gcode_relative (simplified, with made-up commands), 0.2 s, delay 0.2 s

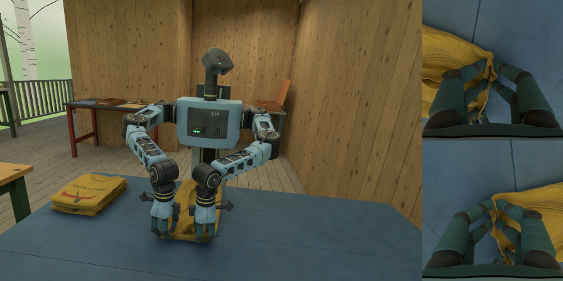R 571 -65 19, 0 0 -100, -97 24 0, 0, tips 18 -4 132, 19 13 131, -19 11 131, -19 -5 131. L 570 64 18, 0 0 -100, 95 31 0, 1, tips 18 4 131, 19 -13 131, -19 -14 129, -19 2 130. Base. Camera 1172 130 533, -95 -10 -29, -12 99 6

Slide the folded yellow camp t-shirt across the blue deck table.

T1 G91 G1 X-8.3 Y-0.2 Z20.8 A0.3 B-1.7 C1.5 S0.0
T2 G91 G1 X-6.8 Y1.4 Z21.4 A0.2 B-1.7 C-3.1 S0.0
